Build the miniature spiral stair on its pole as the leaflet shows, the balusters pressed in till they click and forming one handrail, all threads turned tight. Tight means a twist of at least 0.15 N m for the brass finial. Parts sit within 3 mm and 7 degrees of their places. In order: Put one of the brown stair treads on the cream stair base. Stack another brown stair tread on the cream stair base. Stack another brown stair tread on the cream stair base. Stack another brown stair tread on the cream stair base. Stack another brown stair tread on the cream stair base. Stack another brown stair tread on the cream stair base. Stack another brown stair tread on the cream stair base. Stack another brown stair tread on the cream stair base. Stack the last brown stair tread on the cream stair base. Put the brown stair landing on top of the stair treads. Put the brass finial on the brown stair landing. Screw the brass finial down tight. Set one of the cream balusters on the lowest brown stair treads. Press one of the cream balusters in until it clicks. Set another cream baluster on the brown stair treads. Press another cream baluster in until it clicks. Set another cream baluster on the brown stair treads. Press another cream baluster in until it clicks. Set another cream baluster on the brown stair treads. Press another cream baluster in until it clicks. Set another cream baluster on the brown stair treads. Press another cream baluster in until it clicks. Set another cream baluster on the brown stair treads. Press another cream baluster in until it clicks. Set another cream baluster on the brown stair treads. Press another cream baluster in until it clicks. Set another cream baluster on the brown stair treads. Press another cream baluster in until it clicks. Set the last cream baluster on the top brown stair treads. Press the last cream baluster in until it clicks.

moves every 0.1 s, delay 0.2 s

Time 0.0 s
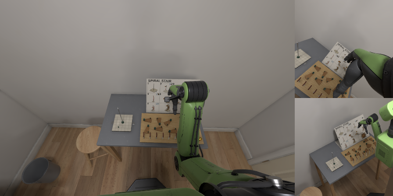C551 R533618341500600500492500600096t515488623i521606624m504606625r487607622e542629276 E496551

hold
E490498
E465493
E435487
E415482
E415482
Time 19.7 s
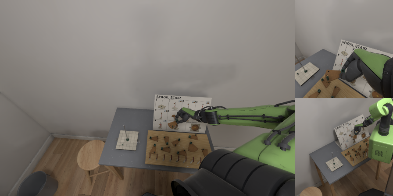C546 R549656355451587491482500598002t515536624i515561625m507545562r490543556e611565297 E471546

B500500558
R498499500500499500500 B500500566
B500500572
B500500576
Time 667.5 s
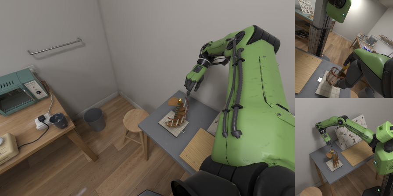C546 R562607370499599483424488436035t515512624i515581626m506543574r490540566e570534333 E471546

R500498499499499500500
hold
R500500500
hold
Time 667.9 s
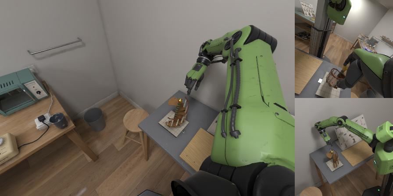C546 R562606370500598482425488435035t515512624i515581626m506543574r490540566e569534333 E471546

hold
R500504500e501505500
R500512500e501512500
R500520500e501519500
R500526500e500522500
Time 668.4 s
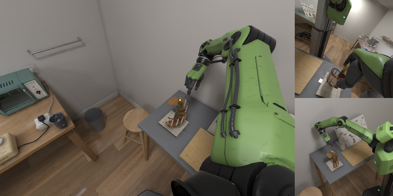C546 R562606370500598482425488435035t515512624i515581626m506543574r490540566e569534333 E471546

R500527500e500524500
R499525500e500523500
R499523500e500522500
R499522501e500522500
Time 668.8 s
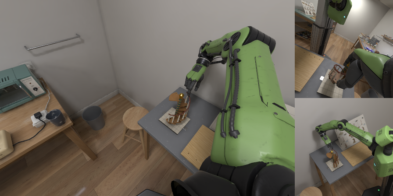C546 R562607369500598482425488435035t515512624i515581626m506543574r490540566e569535333 E471546

R500519501e500522500
R500513501e501516499
R500505500
hold
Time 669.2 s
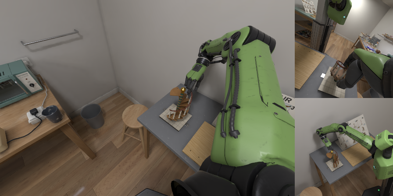C546 R562605370499598482425488435035t515512624i515581626m506543574r490541565e569534333 E471546

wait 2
Rr500499501
R501503499
Rm500501501
R501504500
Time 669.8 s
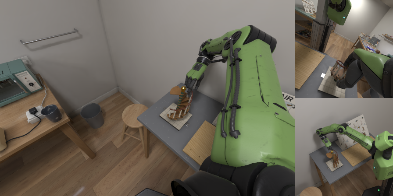C546 R562605370499598482425488435035t515512624i515581626m506543574r490540566e570534333 E471546

hold
R500504500
R500504500
Rm500500501
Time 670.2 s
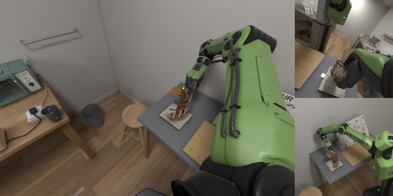C546 R562606370499598482425488435035t515512624i515581626m506544574r490540566e570534333 E471546

hold
Rr500501500
R501505501
R501506501500500499500
R501507501m500499501
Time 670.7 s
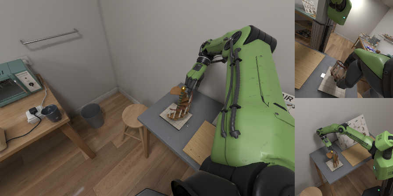C546 R562606370499598483425488435035t515512624i515581626m506544574r490540566e570534333 E471546

hold
hold
hold
hold
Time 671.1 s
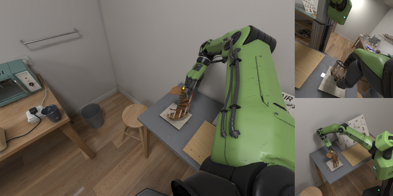C546 R562606370499599483425488435035t515512624i515581626m506544574r490541565e570534334 E471546

R502507500r501500501
R502508501m500499502
R502508501r500499502
R502509501500500499500
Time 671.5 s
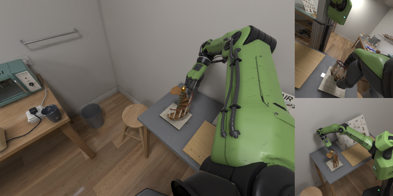C546 R563606370499599483425488435035t515512624i515581626m506543574r491541566e570534334 E471546

hold
Rm501500502
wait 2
R501507501m500501502r499500500
R501504501e499498501
R501497501e499491501
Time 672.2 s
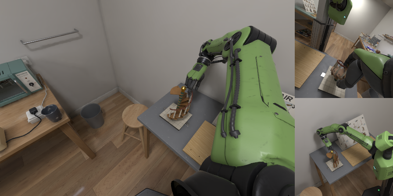C546 R563606370499599484425488435035t515512624i515581626m506543574r491540567e570535334 E471546

R500489500e499485501
R499480500e499480500
R499474499m500500499e499477500
R500473499e500476500
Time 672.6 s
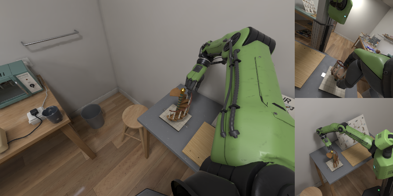C546 R563608370500599483425488435035t515512624i515581626m506544576r490540567e569534333 E471546

R500475500e500476500
R500476500m500500499e500477500
R500476500e500477500
R500475499e500477500
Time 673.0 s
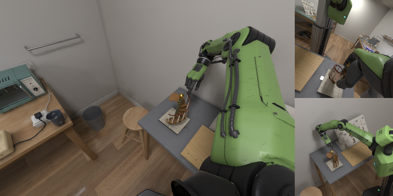C546 R563607370500599483425488435035t515512624i515581626m506544575r490540567e569534333 E471546

R500476499e500477500
R500478499e500477500
R500477499e500477500
R500477499e500477500
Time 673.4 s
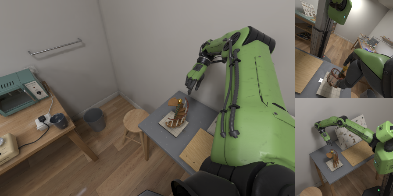C546 R563606370500599483425488435035t515512624i515581626m506544574r490540567e569534333 E471546

R500477499e500477500
R500476499e500477500
R500476499e500477500
R499477500e500477500
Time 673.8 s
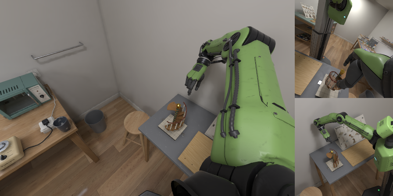C546 R563607370500598483425488435035t515512624i515581626m506544574r490540567e569535333 E471546

R499478499e500477500
R500481499e500478500
R500487499e500483500
R500493500e500491500
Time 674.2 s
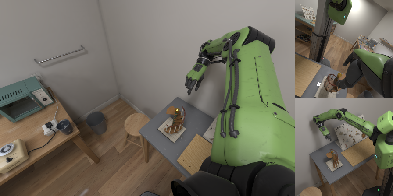C546 R563607370500599483425488435035t515512624i515581626m506544574r490540567e569534333 E471546

hold
hold
hold
hold
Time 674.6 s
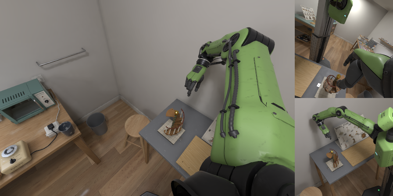C546 R563608370500599483425489435035t515512624i515581626m506544574r490540567e569535333 E471546

R502504500501504499500t500503500i500497500
R506511501502509498500t500512500i500488500
R513522502504516497500t500512500
R518530503506522496500t500511500i500488500
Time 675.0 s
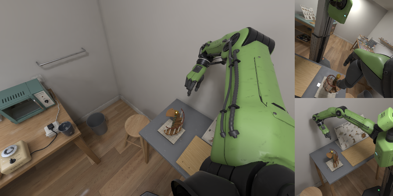C546 R564609370500599484422490438033t515514624i515580626m506544574r490540567e572536332 E471546

R519534503506526495500t500510500i500492500
R518534503505527496500t500509500i500494500
R516533502505527496500t500503500i500495500
R515532501505527497500t500499500i500498500
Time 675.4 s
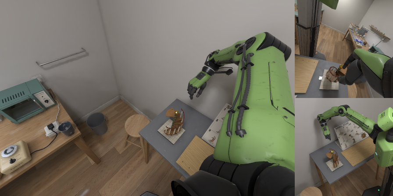C546 R570622371502600491406499466012t515528625i515566626m506544574r490540567e582539327 E471546

R515530501504527498500t500504499i500493498m500500499r500500498
R515529500503527498500t500502500i500499500m500500501r500500499
R514529499503527498500t500504499i500495499m500500499
R512528498503527499500t501505499i501495499m500500497r500501498
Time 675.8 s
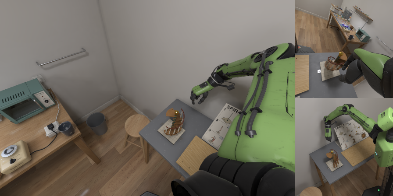C546 R578637372504600495401504510004t515532624i516559625m506544574r490540565e592543320 E471546

R511526497503527500500t500500501i500501500m499500500r500500501
R510525497502527501500t500498501m500500501
R509525496502527501500
R509525495502528501500
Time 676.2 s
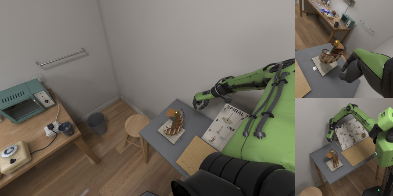C546 R583648371503600497410504544002t515534624i516558625m506544573r490540565e601549313 E471546

R508523494502528502500
R507521492501527503500
R507520491501527503500
R506520491501527503500
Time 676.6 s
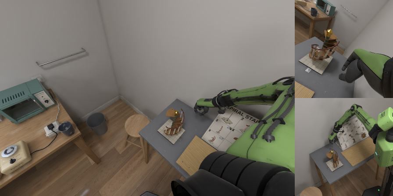C546 R586658369499600498435501576005t515532625i516561625m506544574r490540566e608556304 E471546

R505519490501527503500
R504518489501527504500
R503516488501527504500
R503515487501527504500
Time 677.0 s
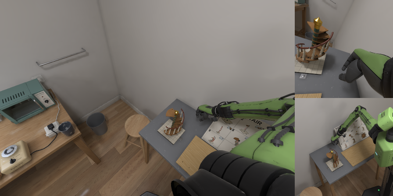C546 R588666365494600501470498595005t515532625i516561625m506544574r490540566e612564295 E471546

R502515485501526505500
R501514484501526505500
R500513483501527504500
R499511481501527504500
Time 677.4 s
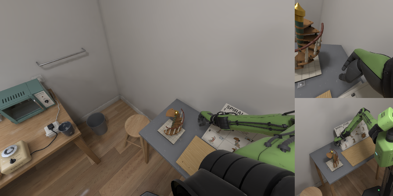C546 R590673358487599506514495599005t515532625i516561625m506544574r490540566e614573286 E471546

R498510480501527505500
R498509479501527505500
R497508477501527504500
R496506476501527504500
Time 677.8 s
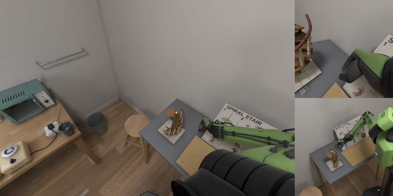C546 R589677352484598513548496588005t515532625i516561625m506544574r490540566e615582277 E471546

R495505474501527504500
R494504473501527504500
R492502472501527504500
R491501470501527503500
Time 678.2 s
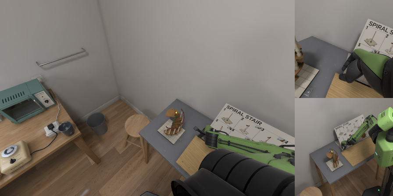C546 R588680341485597520578499562005t515532625i516561625m506544574r490540566e612591268 E471546

R491500468500527502500
R489498467500527502500
R488496465500527502500
R487494464500527501500
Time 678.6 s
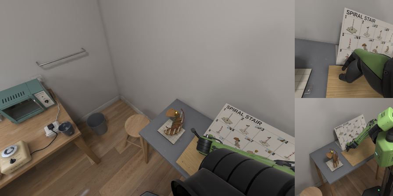C546 R584679329490596527596502526005t515532625i516561625m506544574r490540566e608600260 E471546

R486493465500526501500
R486492468499523500500
R489493475499518500500
R493495483499512500500
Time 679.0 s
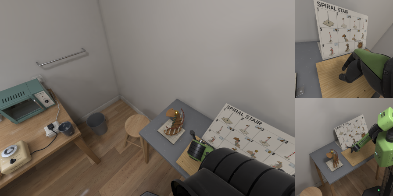C546 R579677314499596529599504488005t515532625i516561625m506544574r490540566e601609252 E471546

R497498491499506500500
hold
hold
R499500500500500500500
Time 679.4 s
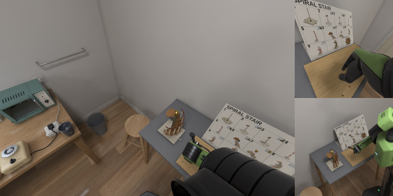C546 R577675308504596528596504473005t515532625i516561625m506544574r490540566e599611249 E471546

R499500500
B500500493
B500500481
B500500466
R501500499 B500500454
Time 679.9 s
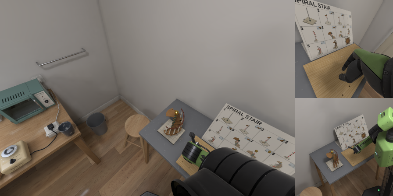C546 R577675308504596528596504473005t515532625i516561625m506544574r490540566e599612249 E471546

B500500443
R501500499 B500500434
B500500427
B500500424
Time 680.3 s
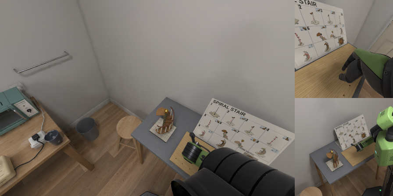C546 R577675308504596528596504473005t515532625i516561625m506544574r490540566e599611247 E471546

B500500423
B500500424
B500500428
B500500435
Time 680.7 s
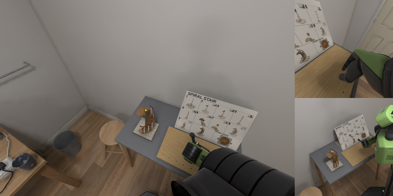C546 R577675308504596528596504473005t515532625i516561625m506544574r490540566e599611247 E471546

B500500444
B500500456
B500500469
B500500482
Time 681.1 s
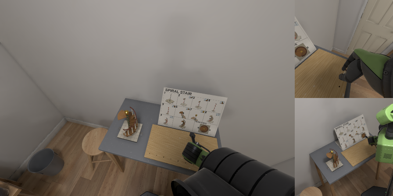C546 R577675308504596528596504473005t515532625i516561625m506544574r490540566e599611248 E471546

R499499501
hold
R499500501
hold
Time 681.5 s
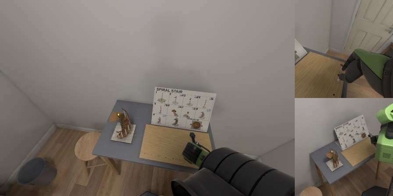C546 R577675308504596528596504473005t515532625i516561625m506544574r490540566e599611249 E471546

hold
hold
R500503499
R500507498499500501500
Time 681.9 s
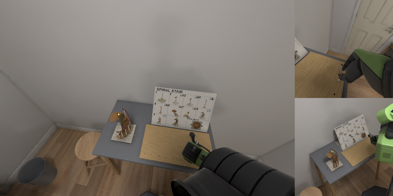C546 R577675308504596528596504473005t515532625i516561625m506544574r490540566e598612249 E471546

R500511497499500502500
R500514497499500502500
R500515498499500502500
R500514500499501502500
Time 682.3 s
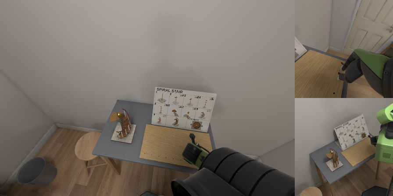C546 R577679307502596527596506473005t515532625i516561625m506544574r490540566e597612248 E471546

R500511500
R500507500499500501500
hold
R499501500
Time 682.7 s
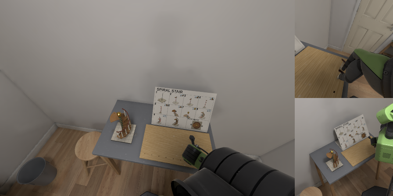C546 R577684307500597526596507472005t515532625i516561625m506544574r490540566e596614247 E471546

hold
hold
Rt500506500i500497500
Ri500496500
Rt499506500i500496500
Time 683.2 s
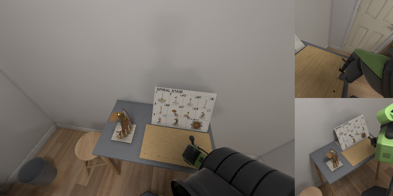C546 R577684307500597525596507472004t515533625i516560625m506544574r490540566e595614247 E471546

Rt500506499i501496500
Rt500506499i501495500
Rt500502499i500498499
Rt501506498i501493497m500500498r500501498
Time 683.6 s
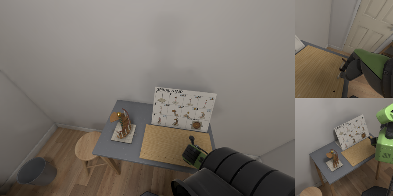C546 R577684307500597525596507472000t515539625i516557626m506544574r490540566e595614247 E471546

Rt501506498i501493497m500500497r500500497
Rt501507498m500500497
Rt501506498i501496499m500500497r500500497
Rt500504499i500498500m500500497r500500497
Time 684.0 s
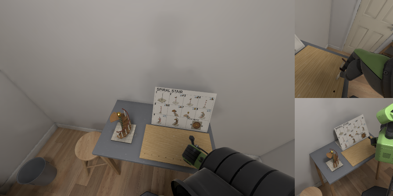C546 R577684307500597525596507472000t515540624i516555625m506544571r490540564e595614247 E471546

Rm500500497
Ri500497499r500501498
R500499500t501503499i501496498
R500494500e500495500
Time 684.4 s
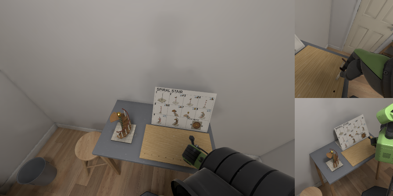C546 R577684307500597525596507472000t515540624i516556626m507544568r490540561e595614247 E471546

R500486500e500486500
R500480500e500479500
R500477500e500477500
R500480500e500479500
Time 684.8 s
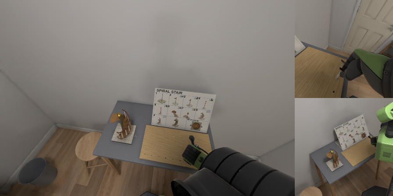C546 R577684307500597526596507472000t515540624i517555625m507544568r490541560e595614247 E471546

R500487500e500487500
hold
hold
hold
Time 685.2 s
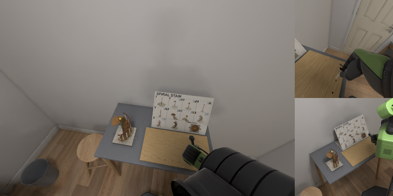C546 R577685307500597525596507472000t515540624i517555625m507544568r490541560e595614247 E471546

hold
hold
B500500507
B500500521
B500500538
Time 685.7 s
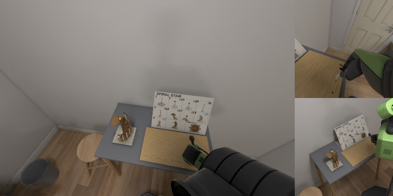C546 R577684307500597525596507472000t515540624i517555625m507544568r490541560e595614247 E471546

R499500502 B500500552
B500500563
R499499501 B500500570
B500500572
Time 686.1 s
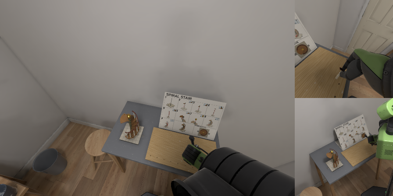C546 R577684307500597526596507472000t515540624i517555625m507544568r490541560e595614247 E471546

B500500570
B500500565
B500500556
B500500544
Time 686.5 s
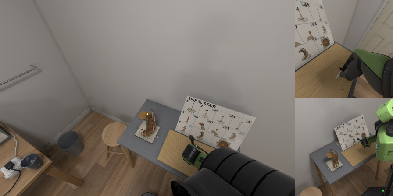C546 R577684307500597525596507472000t515540624i517555625m507544568r490541560e595614247 E471546

R500500499 B500500528
B500500512
R501500498
hold
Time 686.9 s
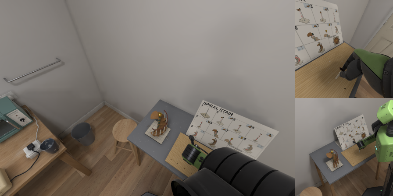C546 R577684307500597525596507472000t515540624i517555625m507544568r490541560e596614247 E471546

hold
hold
hold
R494493507501497501500
